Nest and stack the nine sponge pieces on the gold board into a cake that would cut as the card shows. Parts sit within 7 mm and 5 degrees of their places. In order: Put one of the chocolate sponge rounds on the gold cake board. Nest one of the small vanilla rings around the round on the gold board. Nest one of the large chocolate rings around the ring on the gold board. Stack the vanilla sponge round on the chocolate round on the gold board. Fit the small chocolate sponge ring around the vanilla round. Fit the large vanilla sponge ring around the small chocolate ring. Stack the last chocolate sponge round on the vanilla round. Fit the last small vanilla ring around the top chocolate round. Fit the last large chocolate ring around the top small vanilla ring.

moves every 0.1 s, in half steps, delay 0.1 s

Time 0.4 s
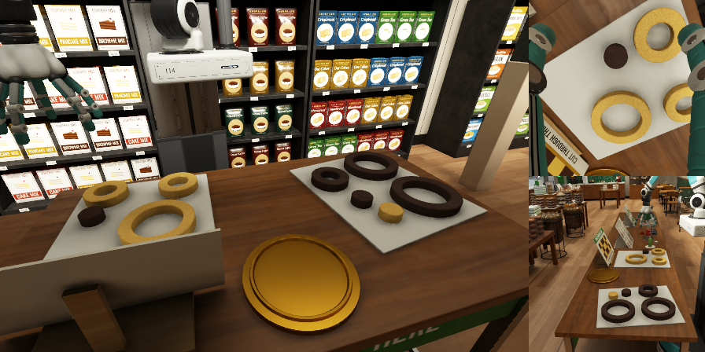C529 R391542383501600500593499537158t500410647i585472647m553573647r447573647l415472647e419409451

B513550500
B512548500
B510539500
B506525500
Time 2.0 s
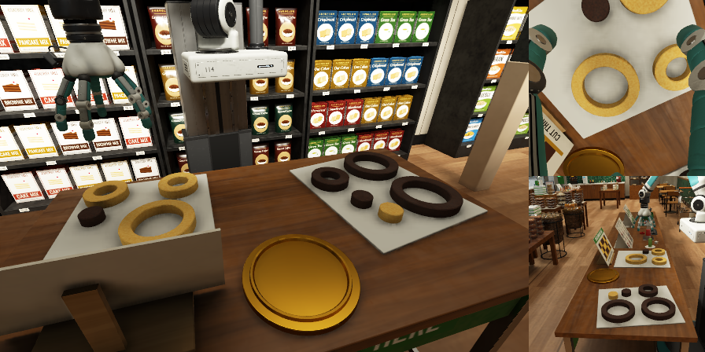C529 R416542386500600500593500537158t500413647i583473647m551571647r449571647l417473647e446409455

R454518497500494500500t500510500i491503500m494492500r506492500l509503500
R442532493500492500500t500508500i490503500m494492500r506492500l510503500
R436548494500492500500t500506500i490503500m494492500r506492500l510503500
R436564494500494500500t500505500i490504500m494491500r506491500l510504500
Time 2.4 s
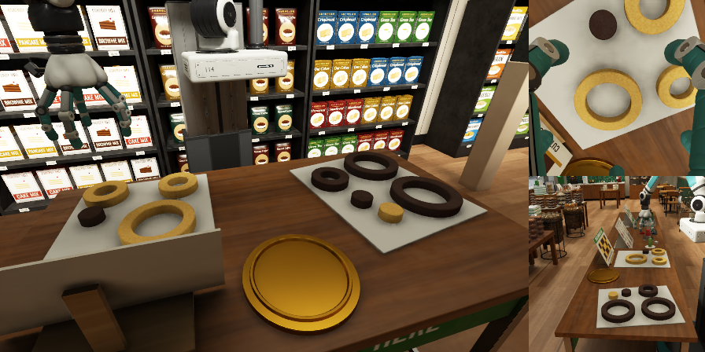C529 R406547385500600501591499542133t500425647i571477647m544560647r456560647l429477647e440412450

R442576495498494502500t500506500i490504500m494491500r506491500l510504500
R452582497498494502500t500507500i490504500m494491500r506491500l510504500
R460586498500496502500t500508500i491503500m494492500r506492500l509503500
R467590500500496502500t500508500i496501500m497497500r503497500l504501500
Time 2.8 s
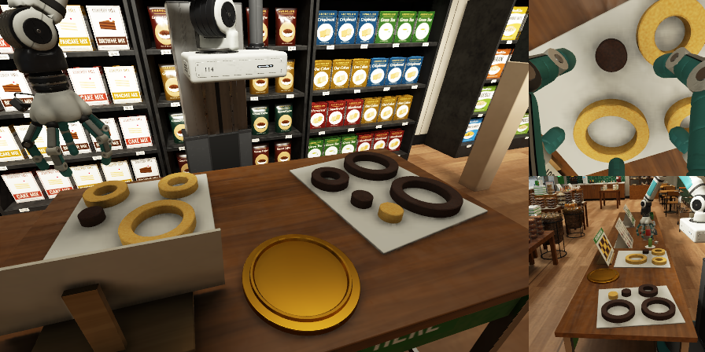C529 R393565384501600500589499546111t500433647i558481647m536549647r464549647l442481647e429423440

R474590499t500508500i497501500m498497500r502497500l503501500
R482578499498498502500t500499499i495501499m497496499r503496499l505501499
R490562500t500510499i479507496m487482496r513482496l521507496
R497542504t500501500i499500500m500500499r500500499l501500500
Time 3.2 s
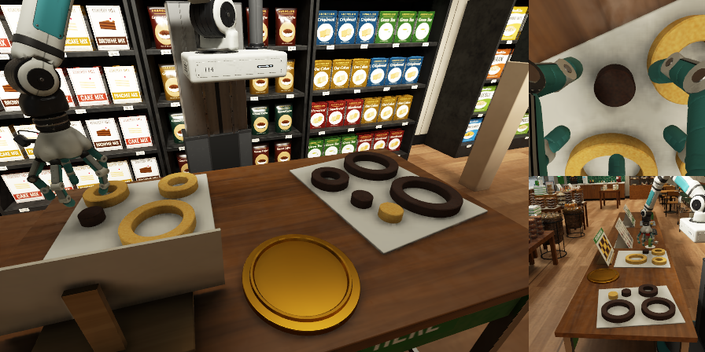C529 R388584383500600500588499548098t500439647i552483646m532544646r468544646l448483646e421436431

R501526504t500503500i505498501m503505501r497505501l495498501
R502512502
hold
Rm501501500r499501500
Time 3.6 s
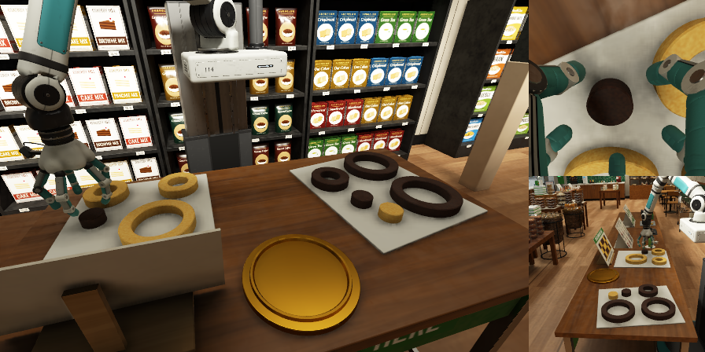C529 R387589383500600500588500548096t500443646i552483647m532545647r468545647l448483647e418441429

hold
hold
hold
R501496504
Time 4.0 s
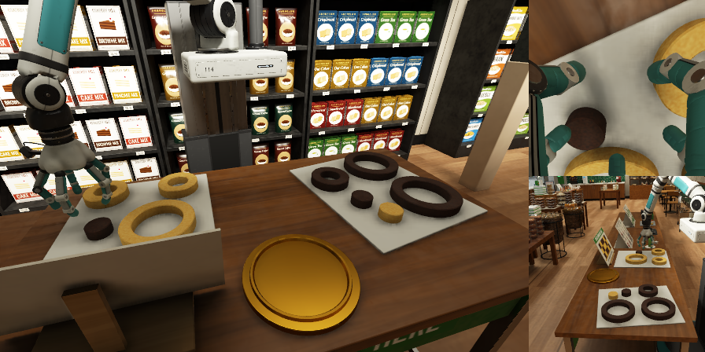C529 R387589383500600500588500548097t500443646i553483647m533545647r467545647l447483647e419441429

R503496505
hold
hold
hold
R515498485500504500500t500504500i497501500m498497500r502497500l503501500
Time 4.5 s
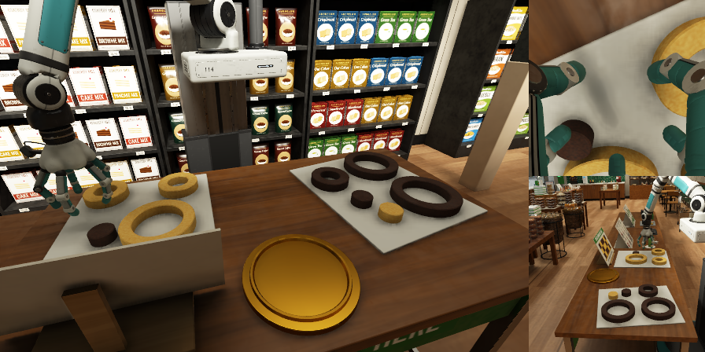C529 R388589383500600500588500548097t500443646i553483647m533546647r467546647l447483647e419440429

R531498463500512500500t500507500i493502500m496494500r504494500l507502500
R550498440500518500500t500510500i490503500m494492500r506492500l505502500
R561500428500522500500t500505500i495502500m497496500r503496500l505502500
R553500435500520500500t500504500i496502500m497496500r503496500l505502500
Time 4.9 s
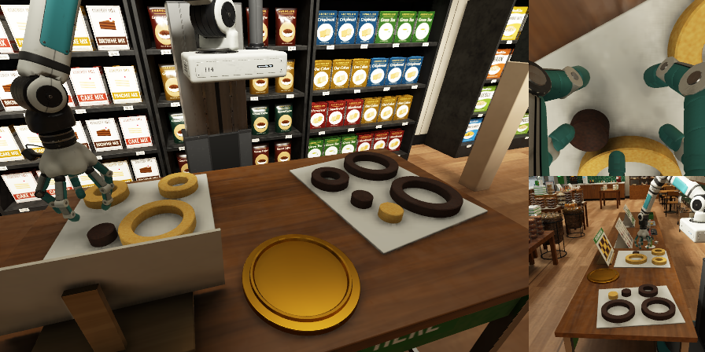C529 R394589375500600500591500540084t500450647i547484647m529541647r471541647l452484647e423442425

R537498454500514500500t500506499i491503498m495493498r505493498l510503498
R520498479t500501500i498501500m499499500r501499500l501500500
Rt500500501m500501500r500501500l500500501
R500498502498500500500t500499501m501502501r499502501l498499501
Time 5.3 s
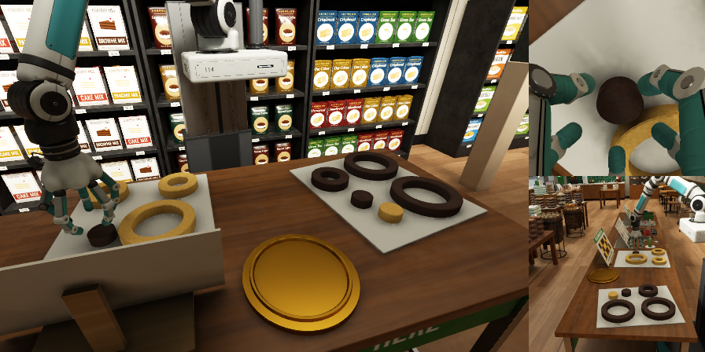C529 R403589364500600501595500530071t500456646i540487646m525535646r475535646l459486646e428445420

hold
R502500502
R501516504
R501532504
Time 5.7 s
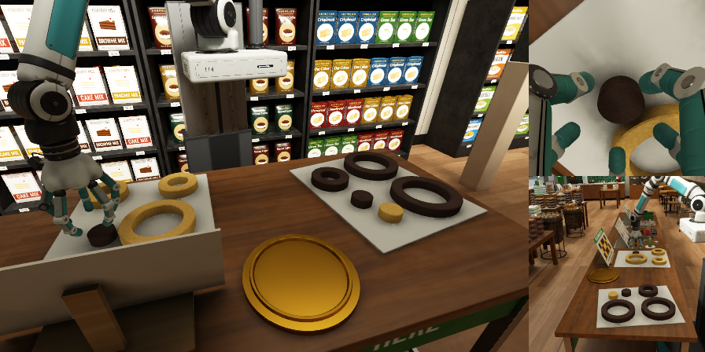C529 R403590364500600500595500530075t500455647i543486647m526537647r474537647l457486647e428445420

R499536504
R502532502
R502526502
R502518502
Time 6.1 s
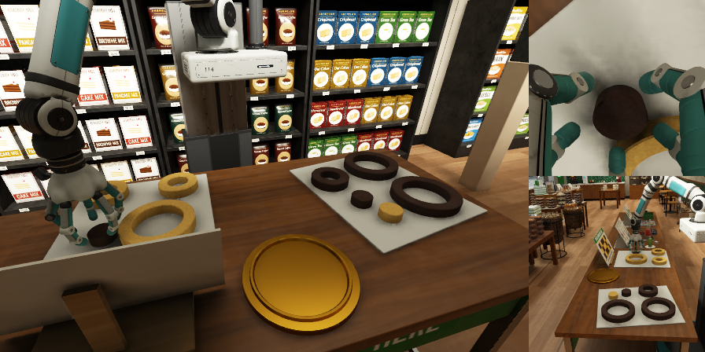C529 R403597365500600500595500530075t500455647i543486647m526537647r474537647l457486647e427451418

R501510504
hold
hold
Rt500503500i498500500m499498500r501498500l502501500
Rt500506500i494502500m497495500r503495500l506502500
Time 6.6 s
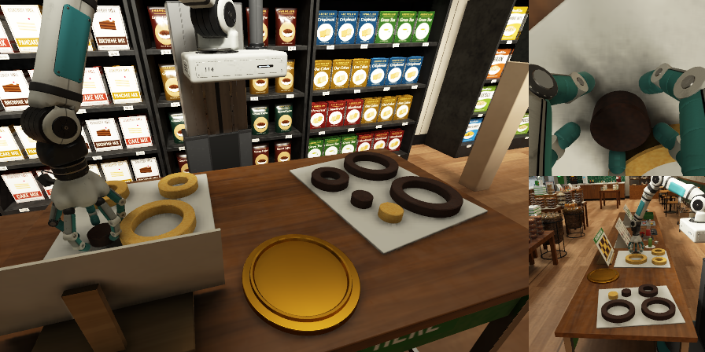C529 R403600365500600500595500530075t500455647i543486647m526537647r474537647l457486647e427453417

R500498502t500509500i491503500m495493500r505493500l509503500
Rt500506500i490503500m494491500r506491500l510504500
Rt500506500i495502500m497496500r503495500l506502500
R502498502t500505500i495501500m497495500r503495500l505502500
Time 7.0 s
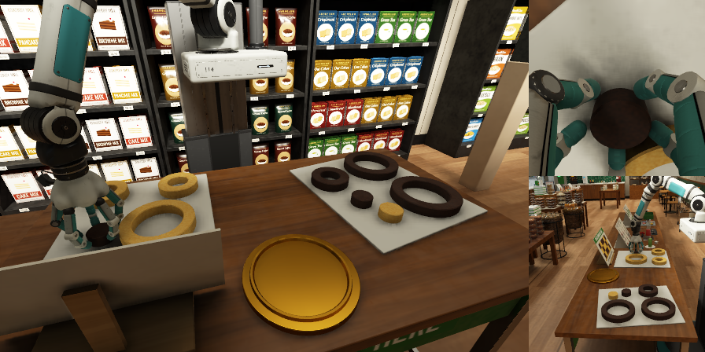C529 R403600365500600500595500530059t500463647i535489647m522530647r478531647l465488647e426453417

Rt500504499i496501499m497497499r503497499l504501499
Rt500504498i494502498m496495498r504495498l506502498
hold
hold
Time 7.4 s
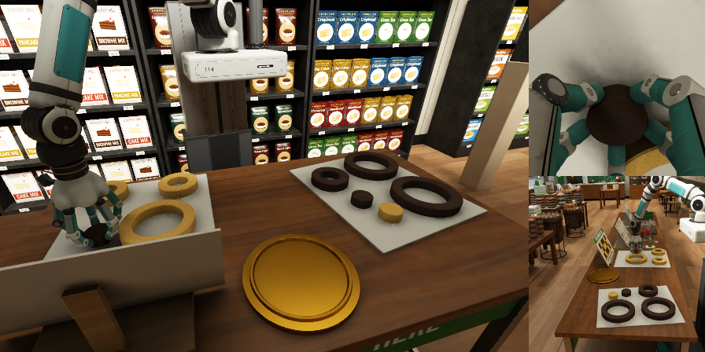C529 R403600365500600500595500530051t500467647i531490647m520527647r480527647l469490647e427453417

hold
hold
R502500502
hold
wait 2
